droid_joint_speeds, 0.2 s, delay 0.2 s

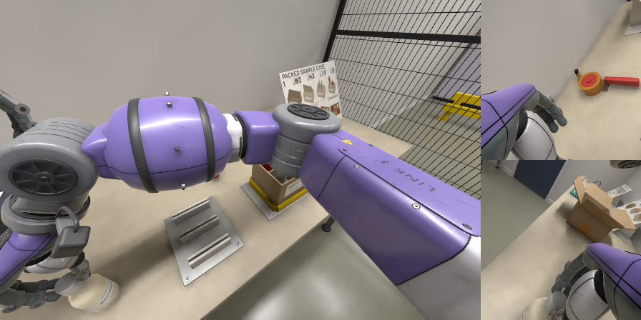R joints 116 -7 -84 99 93 -60 -10, 277 247 116, 0 0 -100, -40 92 0, 19, tips 15 28 124, 24 62 125, 6 62 125, -10 41 61. L joints 152 82 -81 127 95 -91 40, 399 289 290, 0 0 -100, -99 11 0, 47, tips 15 -16 124, 23 -78 126, 6 -77 126, -10 -40 66. Torso joints 392. Base. Head -7 41. Camera 182 -11 419, 75 -10 -66, -13 -99 0

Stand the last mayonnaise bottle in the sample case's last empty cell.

[0.52, 0.04, 0.00, -0.05, 0.54, 0.13, -0.06, 0.96, 0.000, 0.006, -0.005, 0.000, 0.000, 0.000, 0.003, -0.010, -0.004, 0.000, 0.005, -0.008, -0.09, 0.01, -0.08, -0.37, -0.18, 0.06, -0.27, 0.52, 0.000, 0.000, 0.000, 0.000, 0.000, 0.000, 0.000, 0.000, 0.000, 0.000, 0.000, 0.000, 0.002, 0.000, 0.000, 0.00, 0.00, 0.00]
